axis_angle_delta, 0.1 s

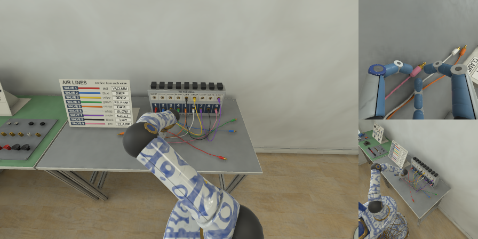R 493 322 871, -3 55 -84, 86 44 26, 27, tips 0 -21 133, 18 11 133, -19 11 133. Base. Head 0 48. Camera 19 151 1594, 67 0 -74, 0 -100 0

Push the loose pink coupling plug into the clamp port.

position: 0.0 0.2 -1.3; rotation: -0.07 -0.79 -0.62 0.7; gripper: 2.7; thumb: 0.0 -0.1 0.0; index: 0.0 0.0 0.0; middle: -0.1 0.0 0.0
